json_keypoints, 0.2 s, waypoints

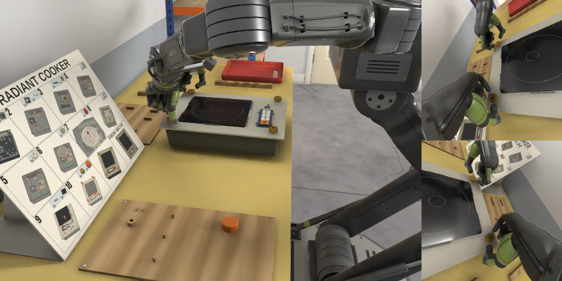R 502 -113 75, -1 -1 -100, 68 73 -1, 20, tips 17 22 107, 17 72 107, 6 44 74, -10 40 65, -21 39 59. L 506 103 76, 0 1 -100, -45 89 1, 20, tips 17 -23 106, 17 -72 108, 6 -43 74, -10 -40 65, -22 -40 58. Base. Camera 230 984 506, 16 -87 -47, -98 -18 0
{"right": {"points": [502.2, -112.2, 195.3, 487.7, -128.0, 75.5, 515.4, -98.4, 75.1], "thumb": [17.0, 22.3, 106.7], "index": [17.1, 71.8, 107.4], "middle": [6.1, 43.8, 74.3], "ring": [-9.8, 40.5, 64.9], "little": [-21.1, 38.9, 59.3]}, "left": {"points": [506.5, 101.6, 196.1, 497.1, 120.4, 76.3, 515.1, 84.7, 76.0], "thumb": [16.9, -22.5, 106.3], "index": [16.6, -71.9, 107.8], "middle": [6.5, -43.1, 74.0], "ring": [-9.9, -40.1, 64.6], "little": [-21.5, -39.7, 58.2]}, "base": [0.0, 0.0, 0.000]}

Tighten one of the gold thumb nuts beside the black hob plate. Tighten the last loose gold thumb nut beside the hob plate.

{"right": {"points": [501.2, -112.0, 195.1, 491.2, -130.7, 75.2, 512.2, -95.1, 75.1], "thumb": [16.9, 21.8, 106.5], "index": [17.1, 71.9, 107.3], "middle": [6.1, 43.8, 74.4], "ring": [-9.8, 40.5, 66.1], "little": [-21.2, 39.8, 58.1]}, "left": {"points": [506.8, 100.9, 196.7, 493.5, 117.4, 76.9, 518.8, 86.4, 76.5], "thumb": [17.0, -21.0, 106.8], "index": [16.6, -71.8, 107.9], "middle": [6.5, -43.2, 74.2], "ring": [-9.9, -40.1, 64.8], "little": [-21.8, -39.8, 57.9]}}
